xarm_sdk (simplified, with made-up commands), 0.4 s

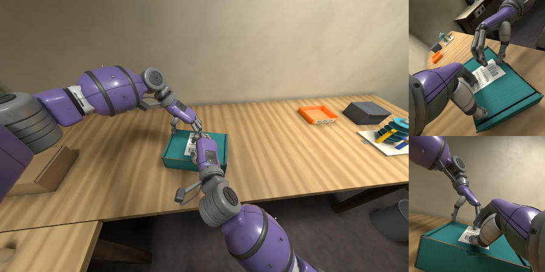R 462 35 104, 65 36 -67, 75 -16 64, 28, tips 16 25 124, 21 68 125, 4 68 125, -12 69 121. L 546 75 91, 1 7 -100, 15 99 7, 70, tips 15 -4 124, 20 -89 125, 5 -88 125, -13 -90 121. Base. Head 0 46. Camera 160 0 477, 69 0 -72, 0 -100 0
right.set_servo_cartesian([461.7, 34.5, 104.2, 136.2, -22.3, 97.6])
right.set_gripper_position(248)
right.move_thumb(15.6, 25.0, 124.3)
right.move_index(21.1, 68.1, 125.2)
right.move_middle(3.6, 68.0, 124.8)
right.move_ring(-12.3, 69.0, 121.5)
left.set_servo_cartesian([545.7, 75.1, 90.8, 176.2, 0.2, 171.1])
left.set_gripper_position(619)
left.move_thumb(14.9, -3.9, 124.5)
left.move_index(20.2, -89.4, 125.2)
left.move_middle(4.5, -88.3, 125.1)
left.move_ring(-12.7, -89.5, 121.5)
base.move(0.0, 0.0, 0.0)
head.move(-0.1, 46.1)

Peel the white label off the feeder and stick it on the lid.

right.set_servo_cartesian([458.5, 25.3, 119.2, 136.3, -21.8, 97.6])
right.set_gripper_position(303)
right.move_thumb(15.0, 20.9, 124.3)
right.move_index(21.1, 72.3, 125.2)
right.move_middle(3.6, 72.2, 124.8)
right.move_ring(-12.4, 73.2, 121.4)
left.set_servo_cartesian([547.6, 77.5, 87.2, 174.1, -0.1, 172.1])
left.set_gripper_position(610)
left.move_thumb(14.9, -4.8, 124.5)
left.move_index(20.6, -86.2, 125.7)
left.move_middle(1.5, -90.3, 126.1)
left.move_ring(-12.7, -88.8, 121.5)
base.move(-0.2, 0.0, 0.0)
head.move(0.0, 46.1)
